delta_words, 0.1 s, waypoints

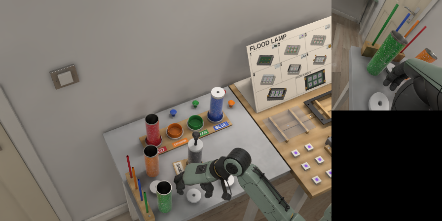R 72 1291 632, -1 100 0, -97 0 26, 74, tips 19 9 149, 31 102 150, 8 103 150, -13 48 79. Camera 1339, -2 79 61, 100 2 0

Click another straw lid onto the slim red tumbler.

R left 1 down 5 tipaway 0 close 4t500504500i500498500m500496500r500500499
